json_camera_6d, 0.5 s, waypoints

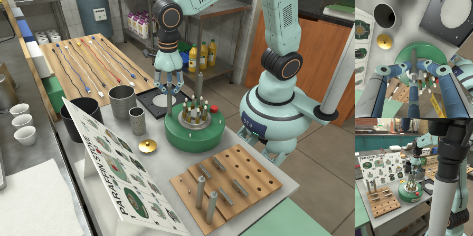R -28 -100 804, 0 77 64, 87 -32 38, 13, tips 0 -14 146, 13 7 146, -12 7 146. Base. Camera 627, 0 -77 -64
{"arm": {"position": [-0.028, -0.100, 0.804], "rotation": [-0.498, -0.554, 0.667, 0.867, -0.317, 0.384], "gripper": 0.013, "thumb": [0.000, -0.014, 0.146], "index": [0.013, 0.007, 0.146], "middle": [-0.012, 0.007, 0.146]}, "base": [0.000, 0.000, 0.000]}

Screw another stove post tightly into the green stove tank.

{"arm": {"position": [-0.029, -0.100, 0.803], "rotation": [-0.744, -0.427, 0.514, 0.668, -0.477, 0.571], "gripper": 0.018, "thumb": [0.000, -0.017, 0.146], "index": [0.016, 0.009, 0.146], "middle": [-0.015, 0.009, 0.146]}, "base": [0.000, 0.000, 0.000]}
